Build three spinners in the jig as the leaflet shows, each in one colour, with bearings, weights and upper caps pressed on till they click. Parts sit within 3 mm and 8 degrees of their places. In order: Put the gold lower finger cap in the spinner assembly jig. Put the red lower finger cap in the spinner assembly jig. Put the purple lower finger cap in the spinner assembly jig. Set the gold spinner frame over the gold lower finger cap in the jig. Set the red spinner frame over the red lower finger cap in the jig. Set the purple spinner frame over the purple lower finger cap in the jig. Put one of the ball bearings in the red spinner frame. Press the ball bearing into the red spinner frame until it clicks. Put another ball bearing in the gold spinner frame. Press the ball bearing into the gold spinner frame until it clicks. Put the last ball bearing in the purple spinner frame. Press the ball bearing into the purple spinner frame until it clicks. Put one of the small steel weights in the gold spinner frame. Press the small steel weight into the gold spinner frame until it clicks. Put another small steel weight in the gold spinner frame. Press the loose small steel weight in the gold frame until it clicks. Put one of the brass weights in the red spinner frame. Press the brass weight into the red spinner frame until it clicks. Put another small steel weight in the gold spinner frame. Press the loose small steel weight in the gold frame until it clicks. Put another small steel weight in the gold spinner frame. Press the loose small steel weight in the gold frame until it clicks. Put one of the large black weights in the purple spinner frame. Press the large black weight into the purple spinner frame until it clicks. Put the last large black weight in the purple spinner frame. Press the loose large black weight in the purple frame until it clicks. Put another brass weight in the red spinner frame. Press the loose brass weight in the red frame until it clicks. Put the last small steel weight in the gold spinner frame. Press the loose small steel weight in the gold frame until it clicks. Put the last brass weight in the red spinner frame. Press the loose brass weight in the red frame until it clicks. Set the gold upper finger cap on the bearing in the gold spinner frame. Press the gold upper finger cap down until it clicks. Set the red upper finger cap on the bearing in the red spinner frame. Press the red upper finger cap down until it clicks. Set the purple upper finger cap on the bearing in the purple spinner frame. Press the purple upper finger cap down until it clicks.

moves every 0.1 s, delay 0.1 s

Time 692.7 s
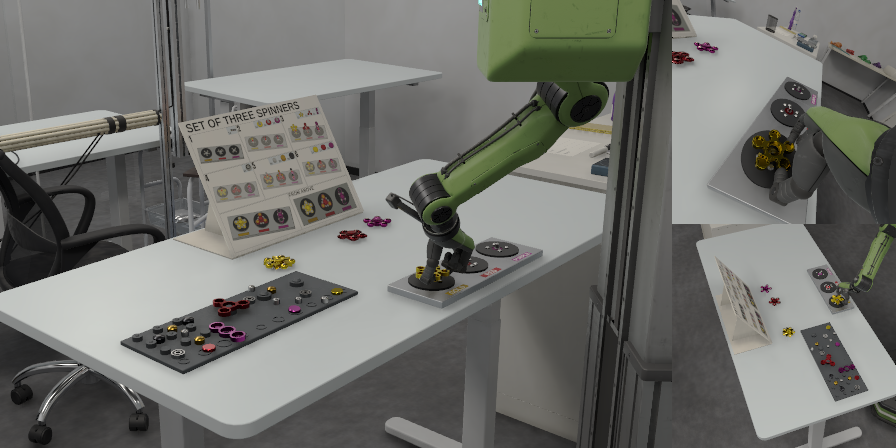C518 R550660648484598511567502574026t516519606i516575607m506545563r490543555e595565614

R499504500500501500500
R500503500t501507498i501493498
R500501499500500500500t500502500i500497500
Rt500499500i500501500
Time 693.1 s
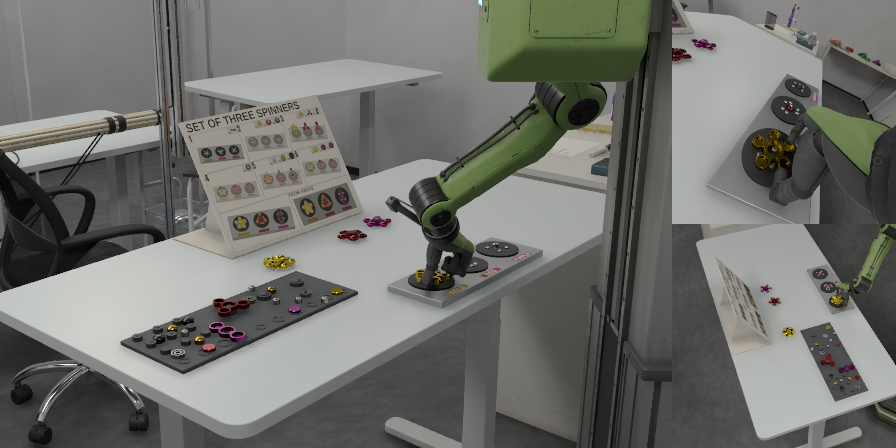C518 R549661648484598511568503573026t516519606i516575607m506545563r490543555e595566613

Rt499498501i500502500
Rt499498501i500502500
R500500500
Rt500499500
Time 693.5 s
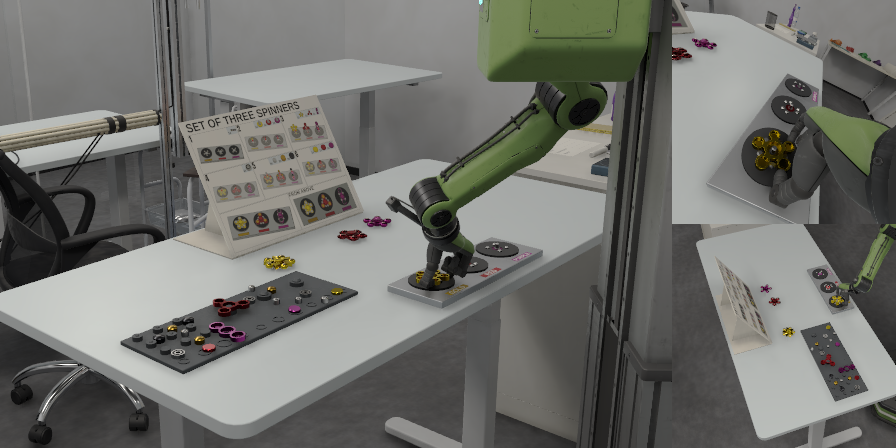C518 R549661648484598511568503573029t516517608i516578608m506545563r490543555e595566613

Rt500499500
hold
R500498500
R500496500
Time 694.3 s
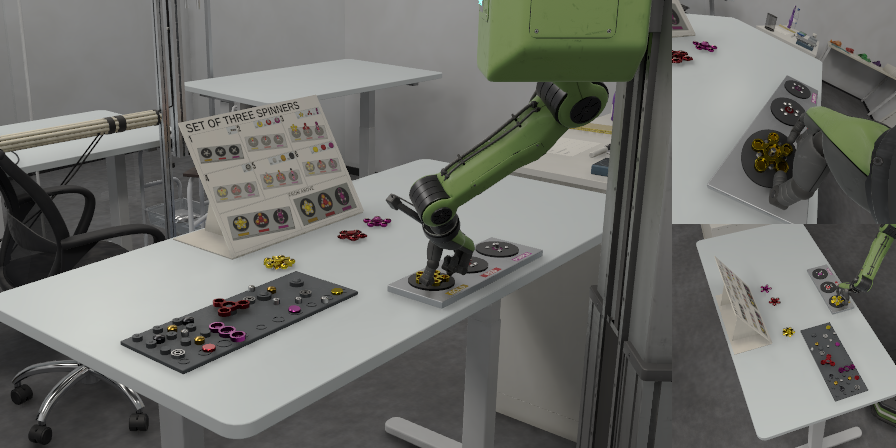C518 R549660648484598511568502573030t515516608i516578608m506544567r490541560e595565613

R500500500m500500505r500500504
Rm500499504r500500503
R500499500
R500494499501499500500m500500501
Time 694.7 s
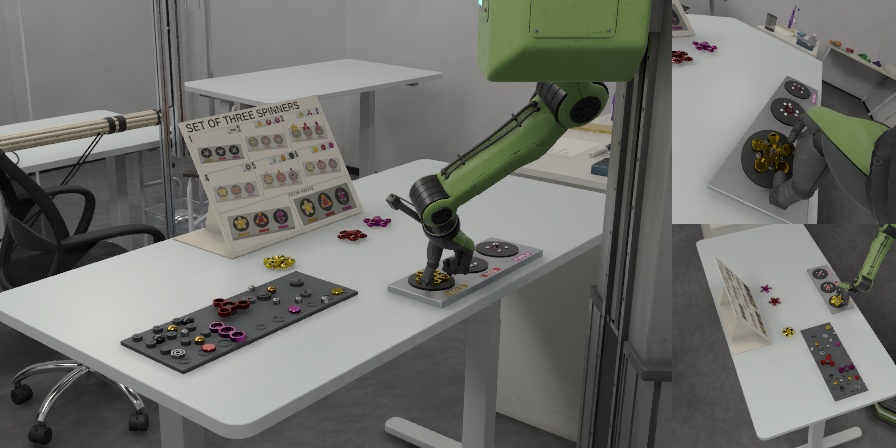C518 R549660648484598511568502573030t515516608i516578608m506543573r490540565e595565613

R498488499501498500500t500502499i500496500m500500501
R488484497500493500500t502510499i501490500
R476482494498487500500t500502500i500497500
R461485490496481500500t500502500i500498500
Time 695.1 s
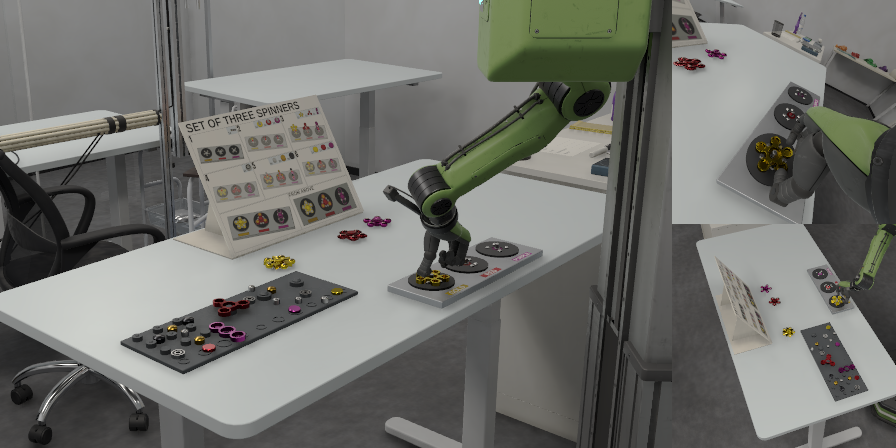C518 R546654647483598510562502578021t516521607i517572608m506543574r490541566e596563615

R450490486494477501500t500501500i500497500
R444494485494475502500
R443497485495473502500t501503499
R444499485496472502500i500498499
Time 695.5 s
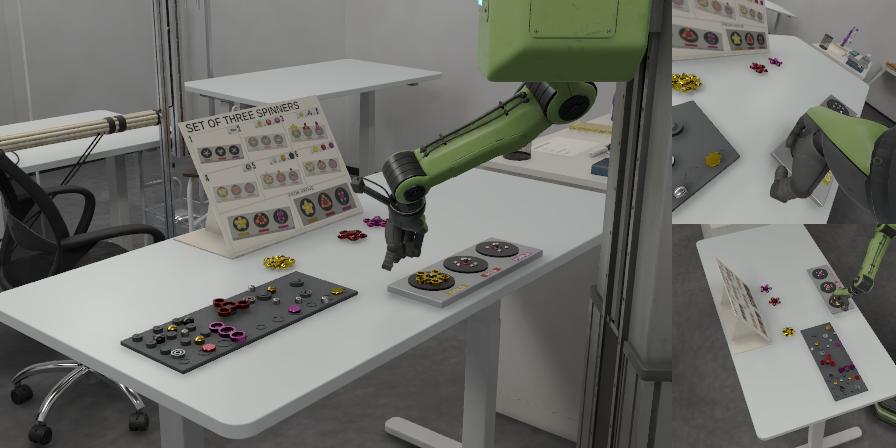C518 R524650641481598496531510595018t516523607i517569608m506543574r490541566e592565617

R445500485497472503500t501505498i501495498m500500498r500500498
R445500485499472504500t500499500i500499500m500501500r500499500
R444501485500472505500t500503499i500496499m500500499r500500499
R444503485502474505500t500500501i500502501m500500501r500500501
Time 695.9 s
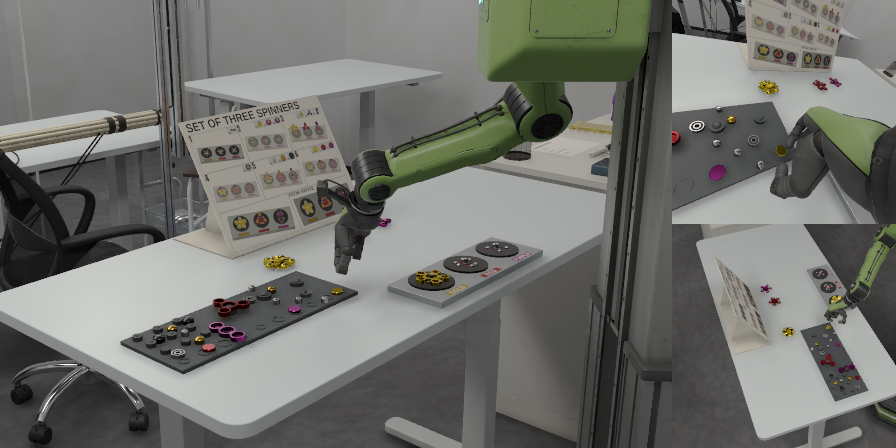C518 R499650634481597484488514598015t517525606i517566607m506544573r490540565e582571613

R445504484503475504500
R445506484504477504500
R446508485505478505500
R453510487505481505500
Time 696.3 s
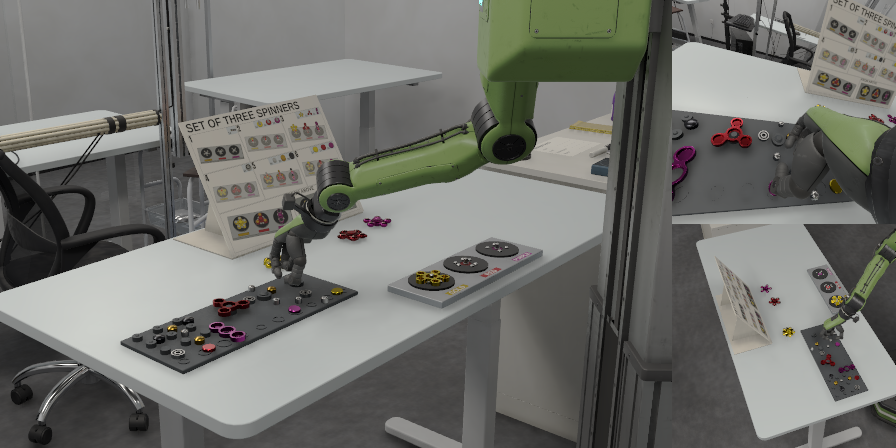C518 R475653627481596482453508588014t517526606i518567607m506543574r490540566e567578606

R463511490505485504500
R477511494503490502500
R489510497502495501500
R497505499
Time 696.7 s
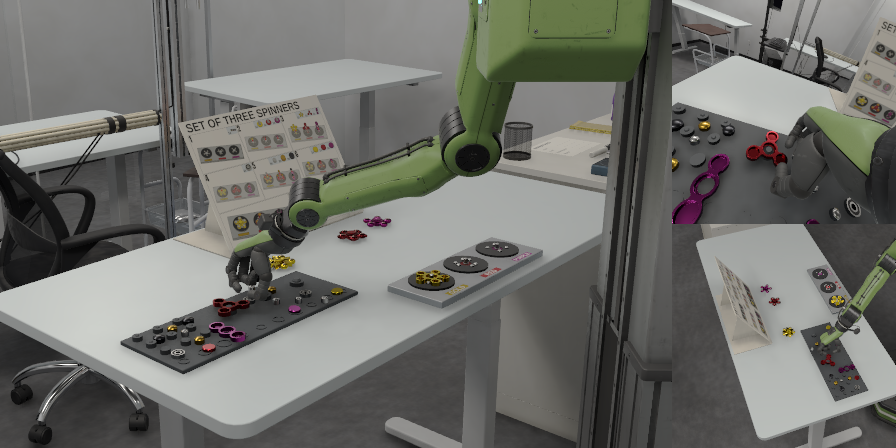C518 R460658623480597483436500577014t517526606i518567607m506543574r490540566e553581599

R500501500
hold
R500500500500500500500
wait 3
R500501500
R500502500
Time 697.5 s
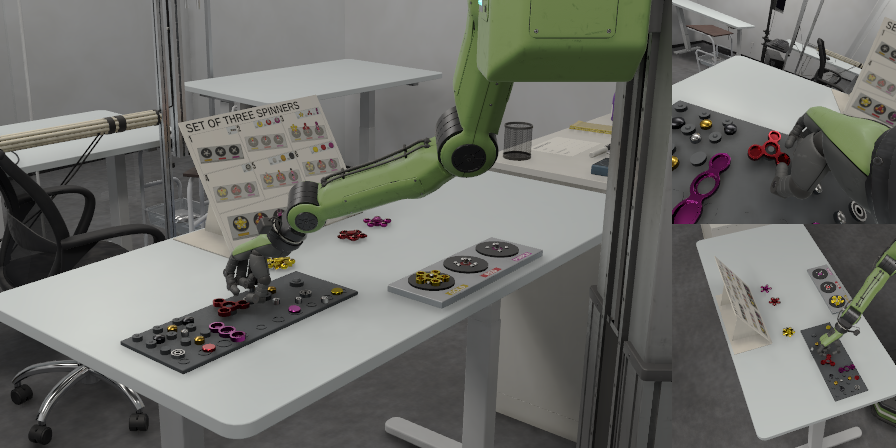C518 R460659623480597484435500576014t517526606i518567607m506543574r490540566e552581599

R500504500
R500508500
R500510500500499500500t500504500i500496500
R501508500t500505500i500495500
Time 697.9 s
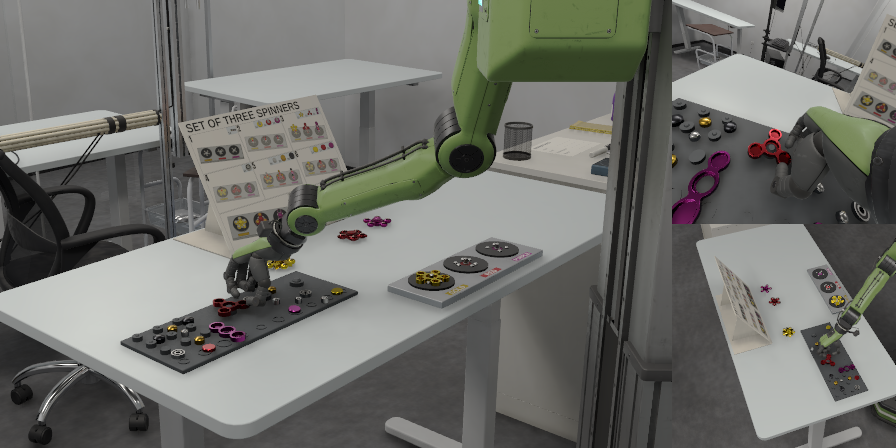C518 R460661623480597483435500576014t517526606i518567607m506543574r490540566e550582598

R500504500
Rt500502500
Rt500500499i500498499
Rt501502498i501496498m500500497r500500498
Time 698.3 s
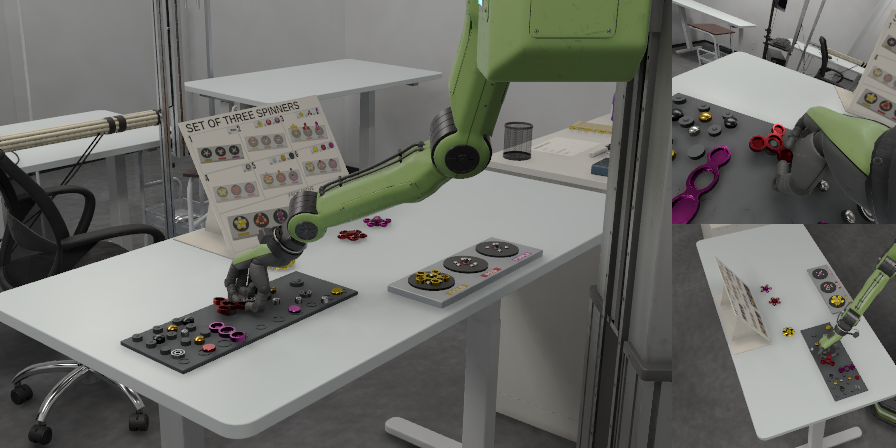C518 R460663623480597483435500576009t517529607i518564608m506543574r490540566e549582598

Rt501504497i501494497r500500497
Ri501495498m500500497
Rt500506498i501494498m500500497r500500497
R500499500i501492497m500500497r500500497
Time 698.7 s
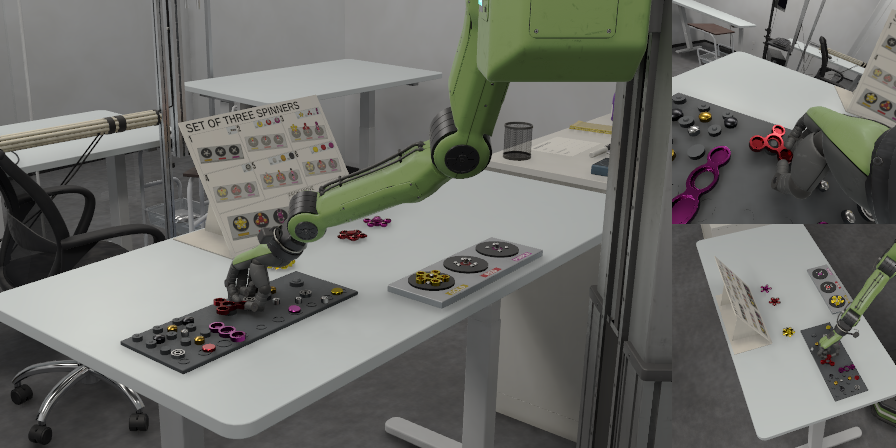C518 R460663623480597483435500576008t518530606i518563607m506543571r490540563e549582598

R500495500t500508497i501491496m500500497
R502490501500501500500m500500497r500500497
R509484504501501501500t500509496i502490495m500500497
R519480508501501502500m500500497r500501497
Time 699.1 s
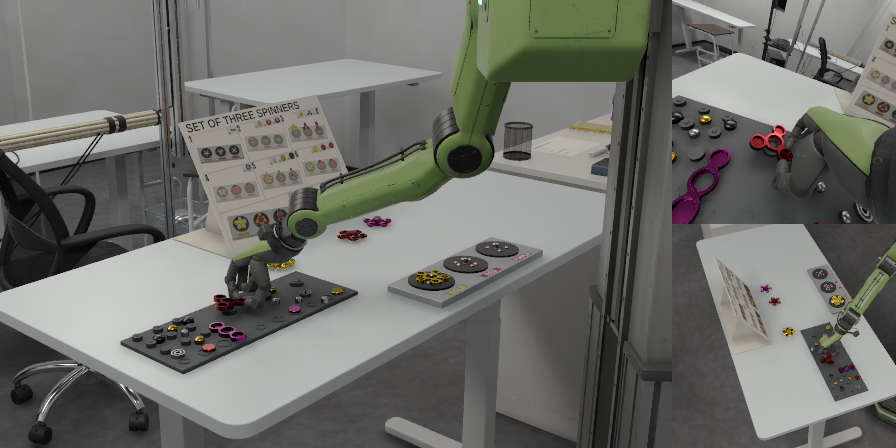C518 R460661623480597483435500576008t518530606i518563608m506543567r490540560e551582598

R532483515502500502500
R544489520502499503500m500501498
R549493522501498503500r500501499
R549495522500497503500
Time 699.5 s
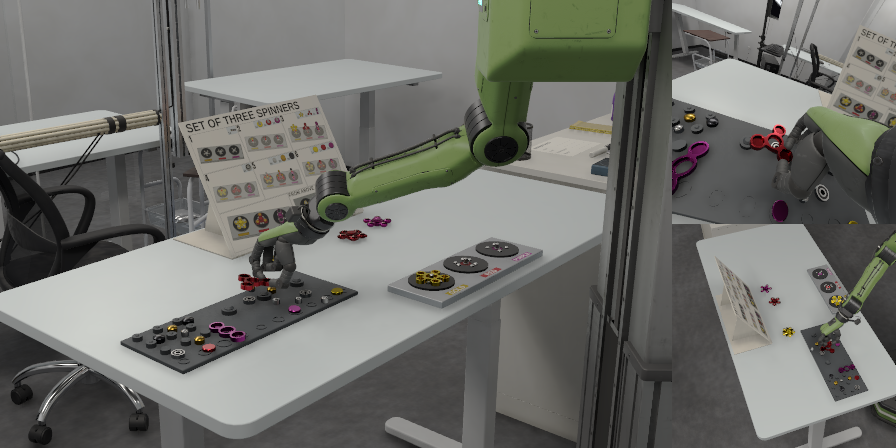C518 R473654630477596486435495576008t518530606i518563608m506544564r490541557e567578607

R550497523500495503500
R549498523499494502500
R549498523498493501500
R550499524497493500500
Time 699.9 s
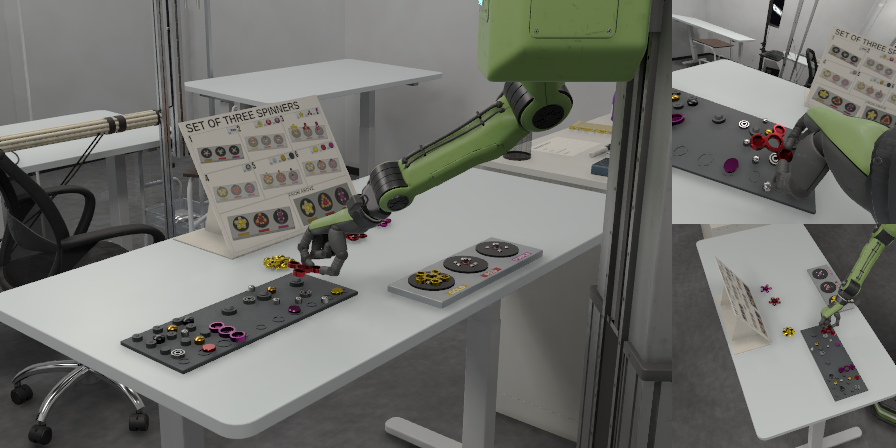C518 R495652640474595485431493572008t518530606i518563608m506544564r490542556e584566619

R549500524496492500500
R549500524496492500500
R548500523496493499500
R549500523497494499500
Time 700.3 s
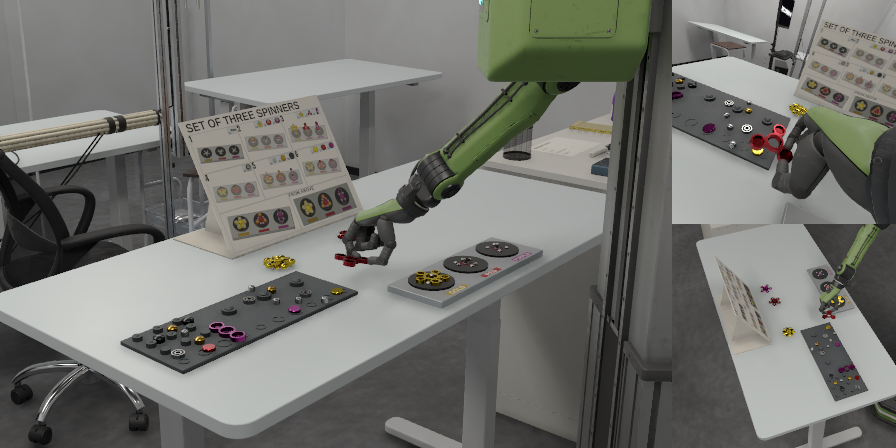C518 R517652650476594477423496563008t518530606i518563608m506544564r490542556e592553628

R549501523497495499500
R549501523497498500500
R549502523498500500500
R549503523499502500500
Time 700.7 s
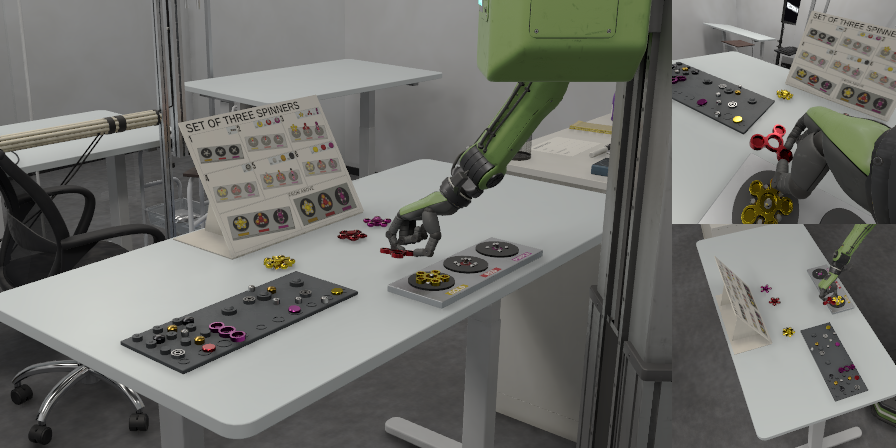C518 R539652660479593470418500558008t518530606i518563608m506544564r490542556e595548630

R549504523500505499500
R548505521501508499500
R542507519501510498500
R535508515502511497500
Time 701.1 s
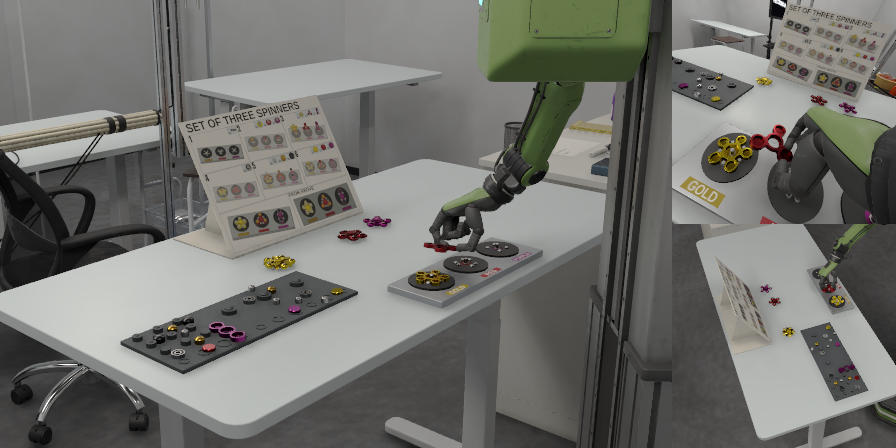C518 R560653670478593471423501563008t518530606i518563608m506544563r490542556e595552627

R523508510502508497500
R511506505502505498500
R503504502501503499500
hold
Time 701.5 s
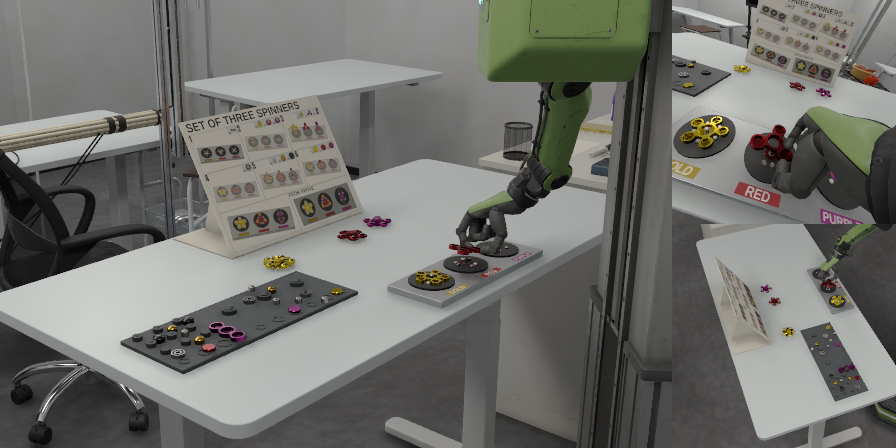C518 R571657674477595477431502572008t518530606i518563608m506544563r490542556e593557624

hold
hold
hold
R500499500501498499500
R500499500502497497500
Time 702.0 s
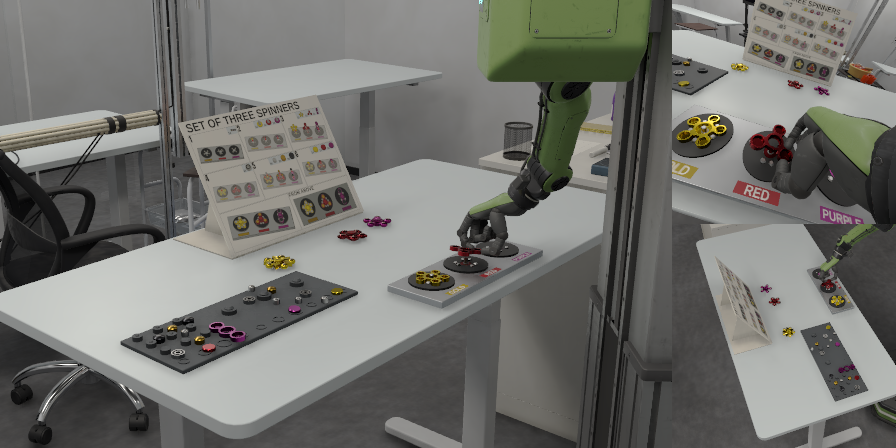C518 R571657674478595477432502573008t518530606i518563608m506544563r490542556e593557624

R500500500503496496500
R500501499503495495500
R499502499504495496500
R500503500504496497500
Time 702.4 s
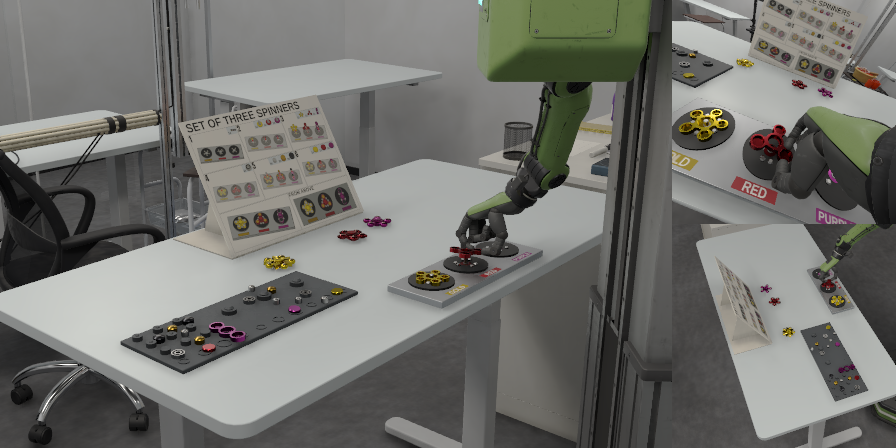C518 R571657674484597479428503569008t518530606i518563608m506544563r490542556e595555625

R499504500503498498500
R499505499502500500500
R500504499
R501503500501500500500
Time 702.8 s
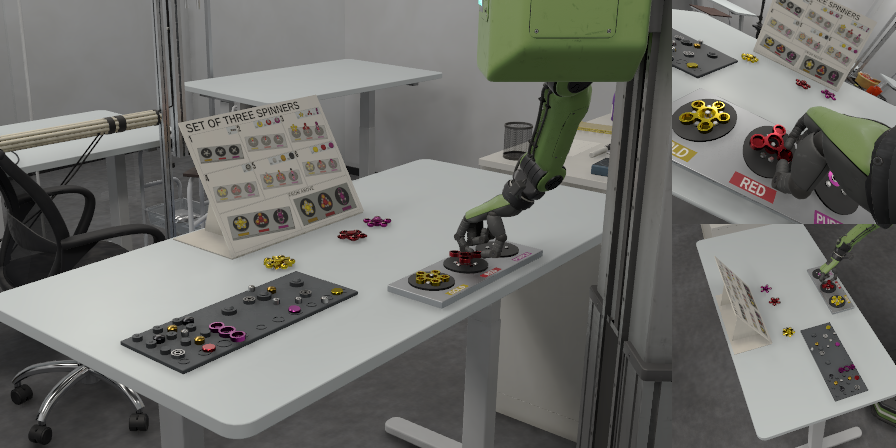C518 R571659675488598483426502567008t518530606i518563608m506544563r490542556e595555625

R500502500
R500502500501500500500t500506498i502492496r500501499
Rt500502499i501497499r500501500
Rt500499500i500501500r500499500
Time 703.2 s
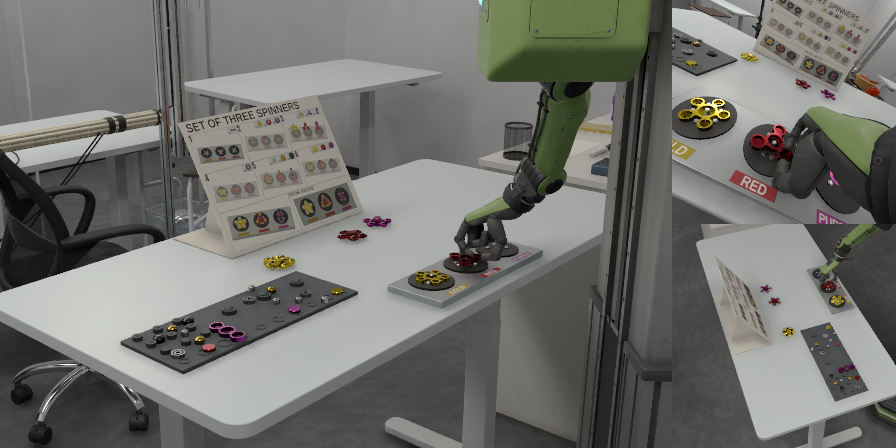C518 R571660675487598485426501567008t518530606i518563608m506544563r490542556e594557624

Rt500498500i499502500r500499501
Rt500497500i499503500
hold
Rm500500501
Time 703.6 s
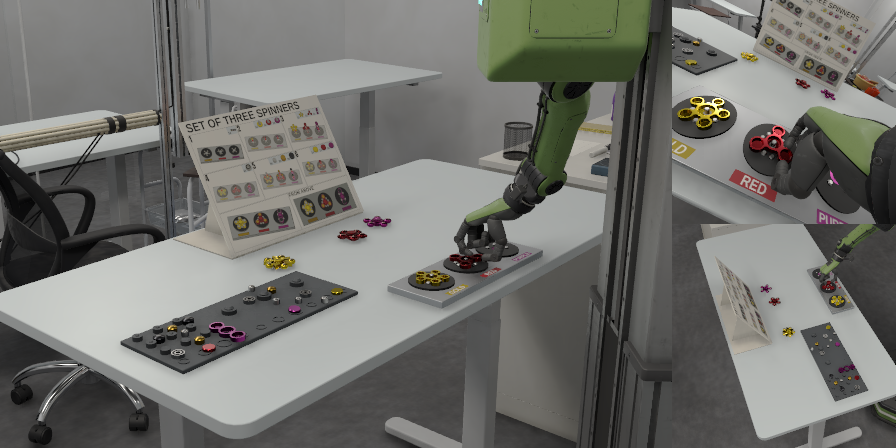C518 R571660675487598485426501567011t518528606i518565608m506544563r490542557e594557624

R500497499499500500500m500499505r500499504
R500495499498500500500m500500506r500499505
R500496500m500500506r500499506
Rm500500506r500499505
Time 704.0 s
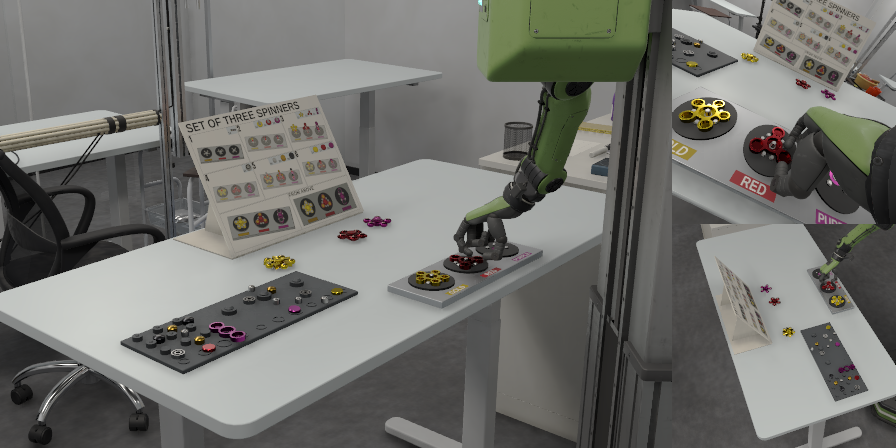C518 R571659675488598484426502567013t518527606i517567608m506544568r490541560e595556624

Rr500499504
hold
Rt499500500m500500501
Rm500500501
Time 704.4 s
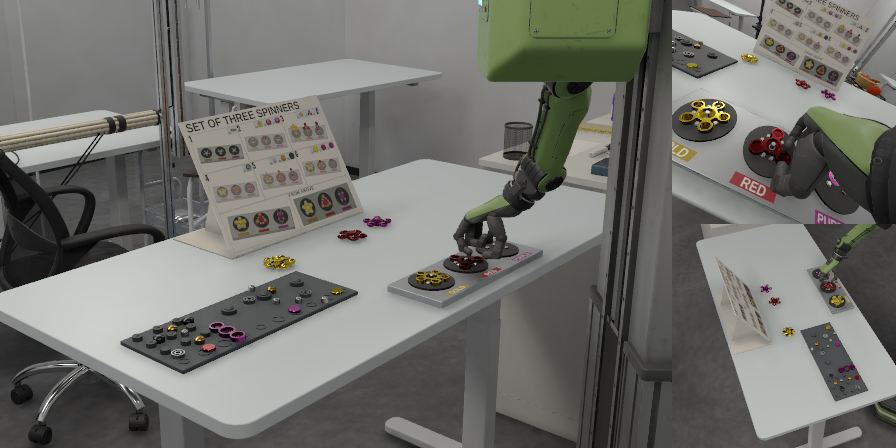C518 R571659675487598483426502567013t517527606i517567608m506544574r490540565e595555625

R500499500
R500495500499498500500
R500491500499497499500
R500487500498495499500
R500485500497495500500
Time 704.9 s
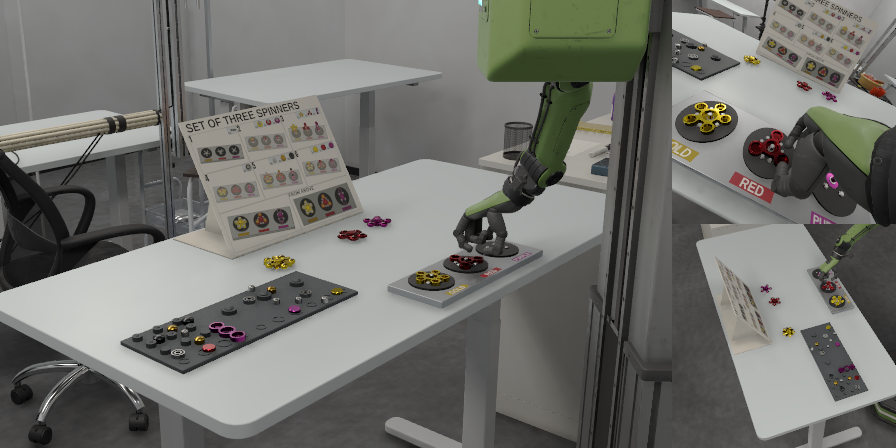C518 R571656675489598482423503564013t517527606i517567608m506544574r490540565e596553626

R499488500498496500500
R499492499499497500500
R500495499499498500500
hold
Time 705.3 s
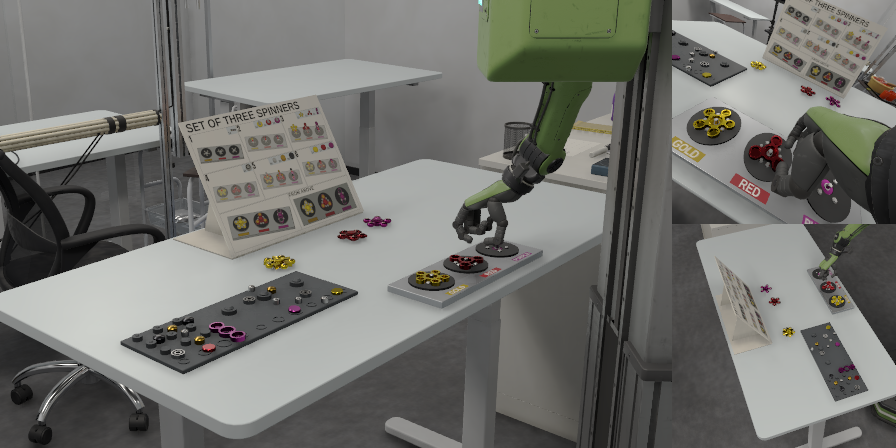C518 R571652674490597478420505559013t517527606i517567608m506544574r490540565e598548629

hold
hold
B500500503
B500500514
B500500529
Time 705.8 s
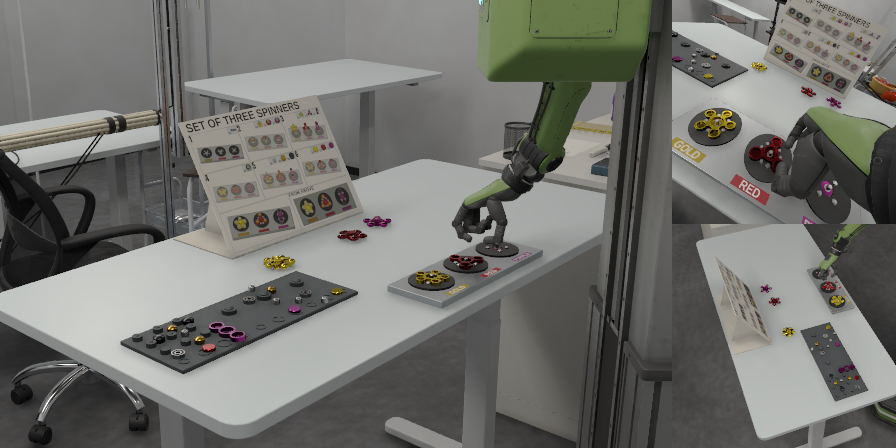C518 R571652674490597478419505559013t517527606i517567608m506544574r490540565e598547629

R498500500 B500500544
B500500555
R498499499 B500500564
R499499499 B500500569
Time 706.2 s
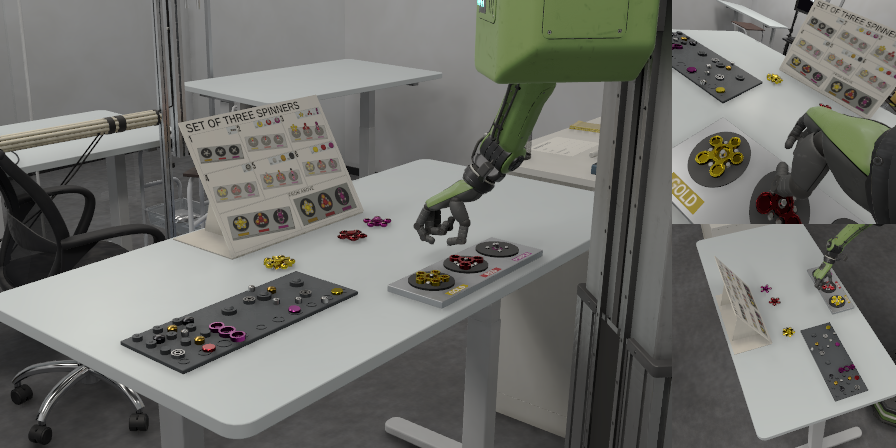C518 R549652672493597477412505547013t517527606i517567608m506544574r490540565e585548631

B500500572
R500500499 B500500570
B500500566
B500500558
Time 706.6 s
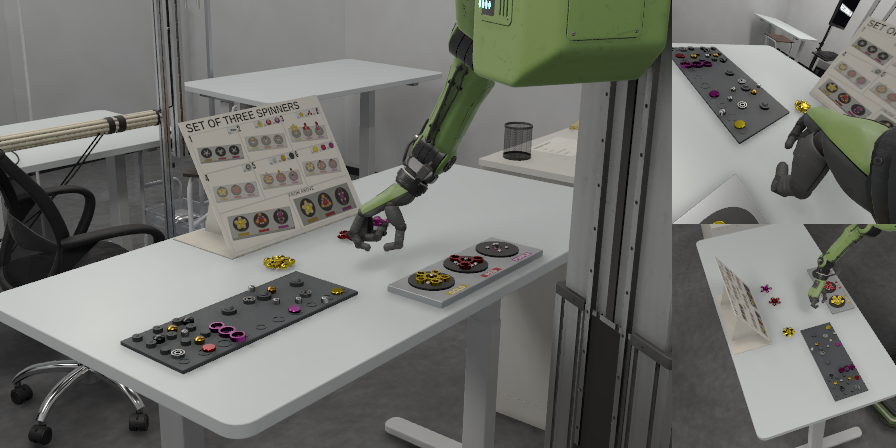C518 R518652663499597476404506527013t517527606i517567608m506544574r490540565e562547630

B500500548
B500500536
R501500501 B500500521
B500500507
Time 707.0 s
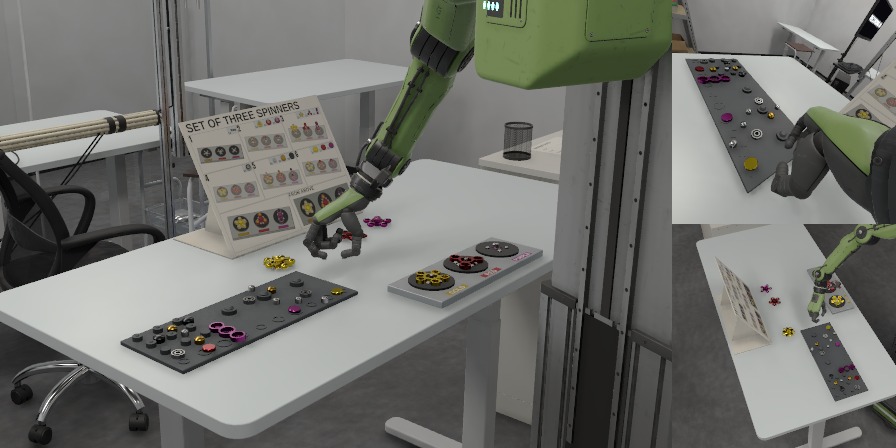C518 R500652653502597476401506514013t517527606i517567608m506544574r490540565e546547627

R502500501
hold
hold
hold
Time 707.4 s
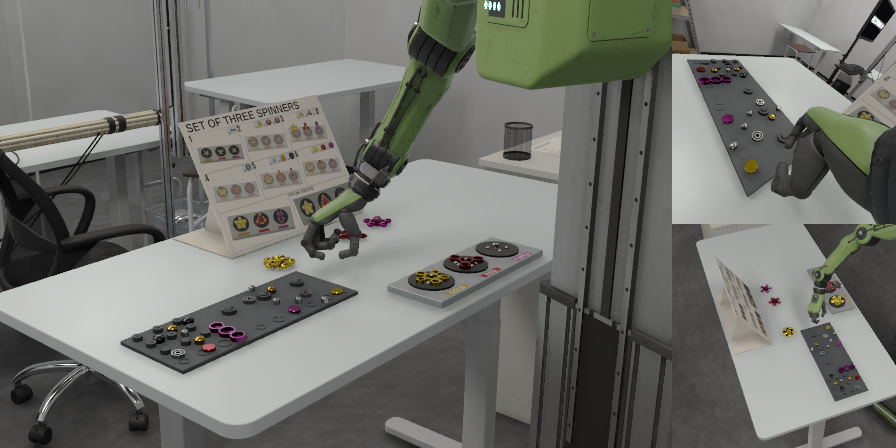C518 R500652653502597476401505513013t517527606i517567608m506544574r490540565e545547626

R497496497499499499500t500499500i500501500
R494492493498499498500t500496500i500504500
R488491486497502495500
R481492478496507493500
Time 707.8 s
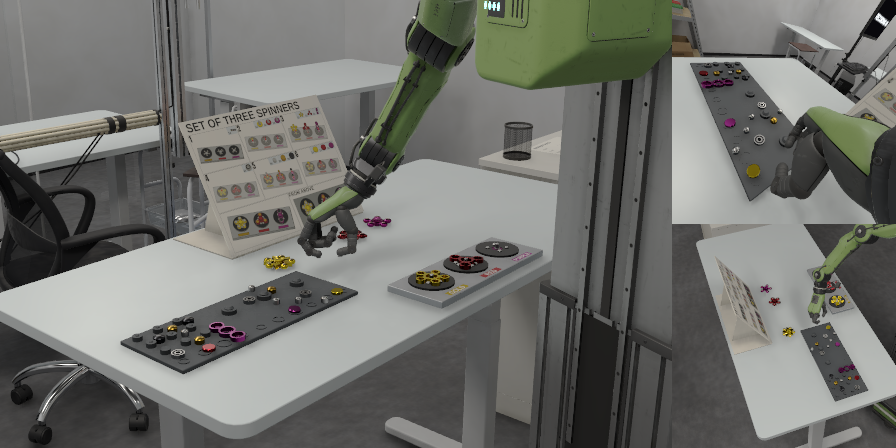C518 R498650651505596474401508513016t517525606i517569608m506544574r490540565e544545628

R479494474498513491500
R481496474501518490500
R484498478504522492500
R488498483507523495500
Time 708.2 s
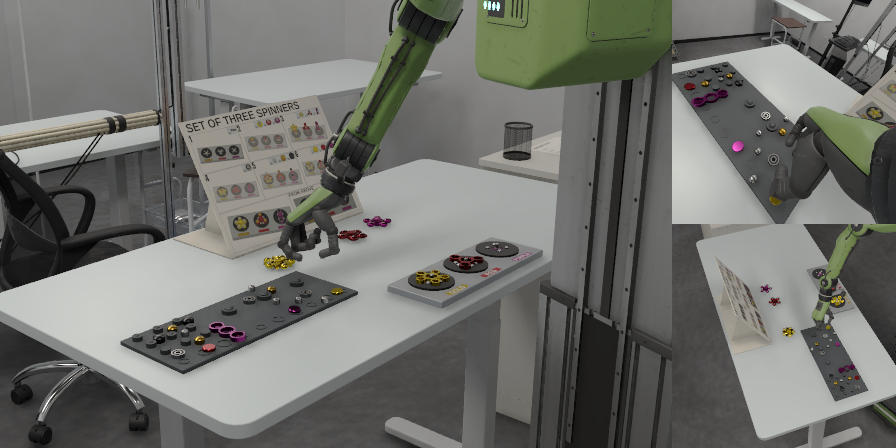C518 R489647641511595471408521534019t517523606i517571608m506544574r490540565e540535633

R490498485508524499500
R490498485508526502500
R489499482507527505500
R486500479507527507500
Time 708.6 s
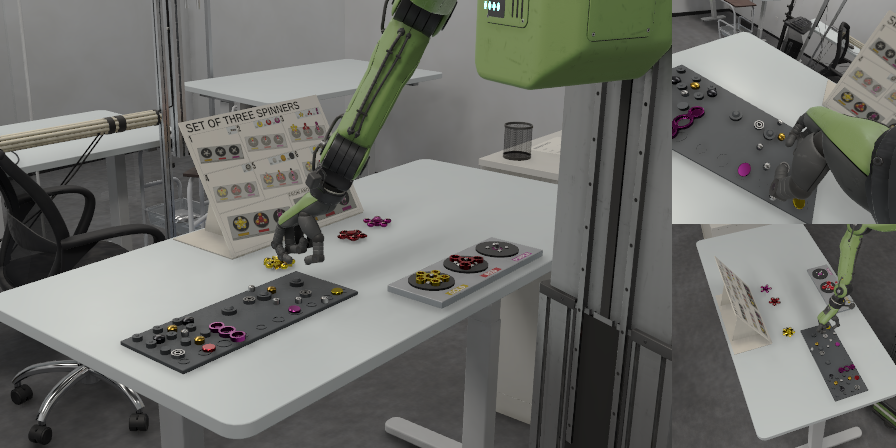C518 R484647634502598479428516568019t517523606i517571608m506544574r490540565e538532634

R483501476507527507500
R482502474506528506500
R481502475506529505500
R481503475505529503500
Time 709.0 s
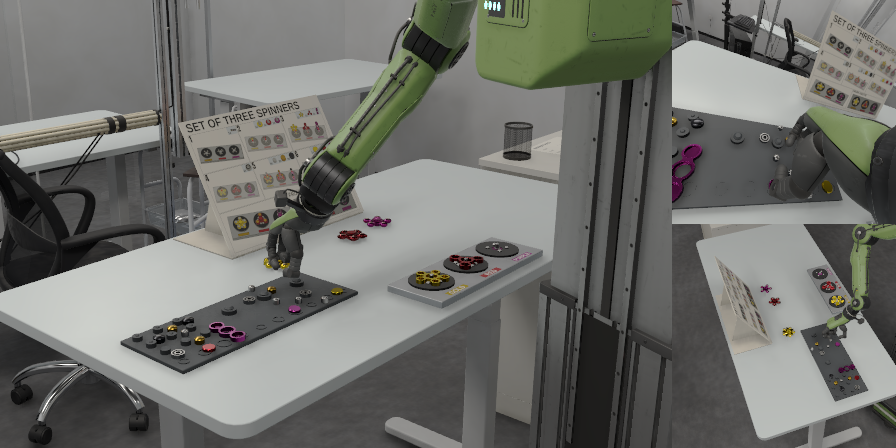C518 R476647624485599491461503592019t517523606i517571608m506544574r490540565e542546627

R481504475504529500500
R482504476503529499500
R482505476502529498500
R481507476501529497500
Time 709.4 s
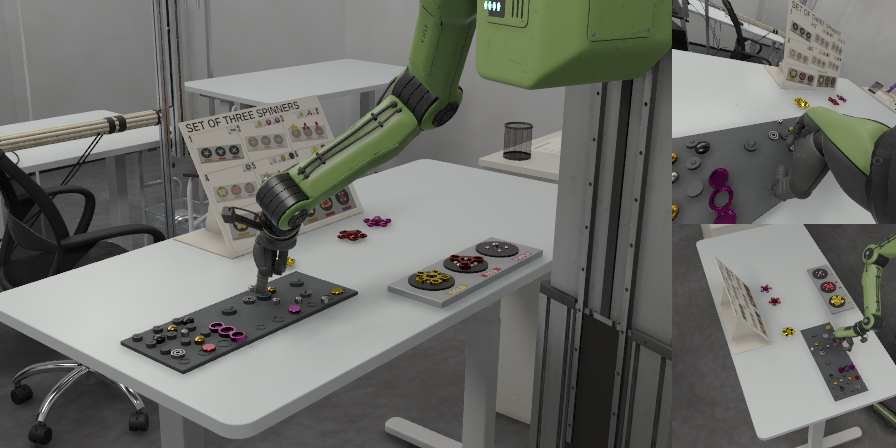C518 R468649613484599503505498600019t517523606i517571608m506544574r490540566e537566611

R480509474500529496500
R479512474500528496500
R481515477499523498500
R486516482498517499500
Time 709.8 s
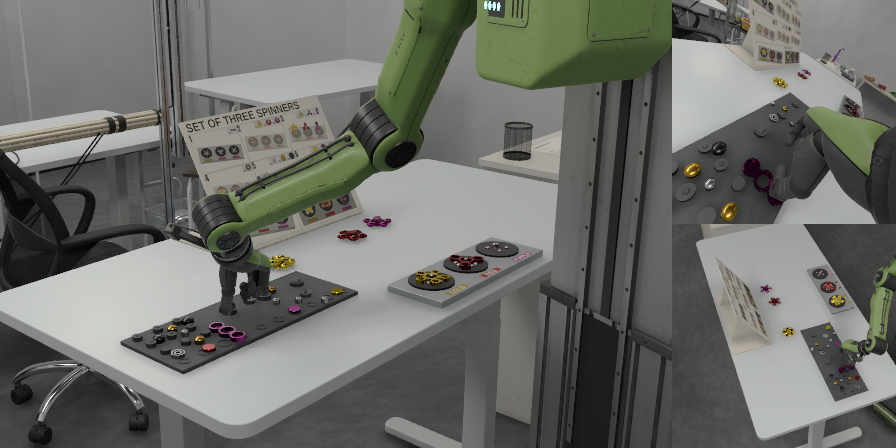C518 R459654602491599508546497589019t517523606i517571608m506544574r490540566e520577591

R493514490498510499500
R497511496499504500500
R499506499499501501500
R500502499
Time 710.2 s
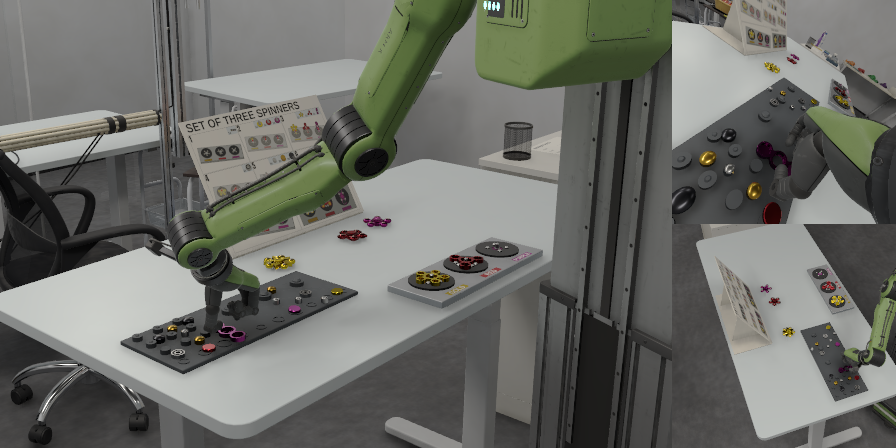C518 R456660598493600507557498582019t517523606i517571608m506544574r490540566e510577580

R500500500
hold
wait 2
R500501500
R499502501
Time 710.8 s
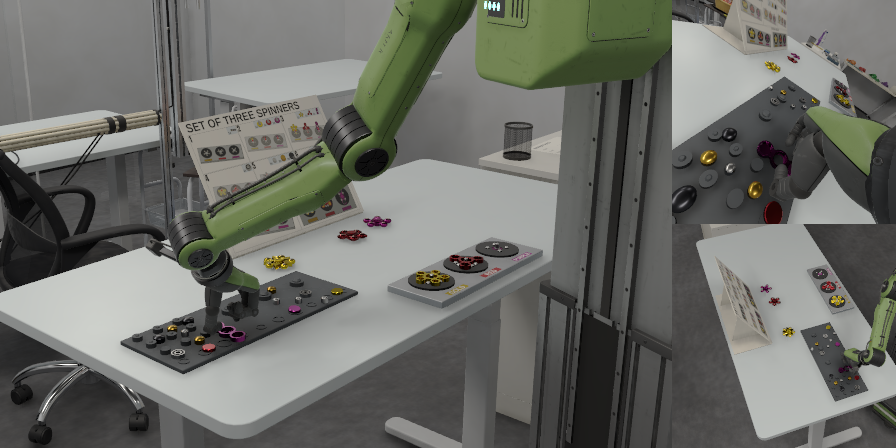C518 R456660598493600507557499582019t517523606i517571608m506544574r490540566e510577580

R499502501500501500500
R499504500
R500508500499501500500
R500511500499501500500t500504500i500495500
